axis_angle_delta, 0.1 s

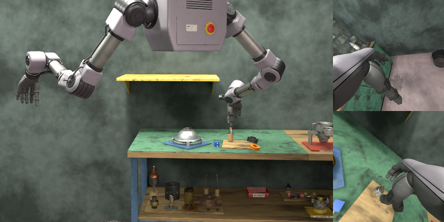R 341 -573 117, 0 0 -100, 79 -61 0, 52, tips 15 13 125, 24 80 125, 5 80 125, -11 40 66, -27 38 60. L 592 424 273, 0 0 -100, -100 0 0, 96, tips 15 12 123, 26 -105 124, 5 -106 125, -16 -106 122, -40 -102 103. Base. Camera -1390 1046 530, 81 -56 -15, -57 -82 0

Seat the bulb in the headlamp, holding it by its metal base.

right position: 0.0 0.0 -2.2; gripper: 4.2; thumb: 0.0 0.5 0.0; index: 0.0 -0.5 0.0; middle: 0.0 -0.4 0.0; ring: 0.0 0.0 0.0; little: 0.0 0.0 0.0
left position: 0.0 0.1 0.0
base: 0.0 0.0 0.0
